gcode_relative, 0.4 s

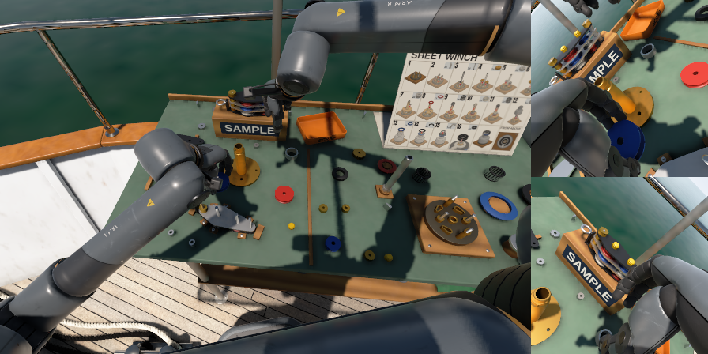R 580 -115 209, 0 0 -100, 100 1 0, 47, tips 17 14 124, 26 78 125, 6 78 125, -13 40 66. L 487 44 115, -1 2 -100, -86 51 2, 48, tips 17 -14 124, 26 -78 125, 6 -79 125, -13 -42 57. Base. Head -10 54. Camera 122 -12 609, 58 -10 -81, -17 -99 0

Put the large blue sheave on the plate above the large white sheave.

T1 G91 G1 X0.0 Y0.0 Z0.0 A0.0 B0.0 C0.0 S47.7
T2 G91 G1 X-6.5 Y2.4 Z1.7 A0.0 B0.0 C0.0 S33.4
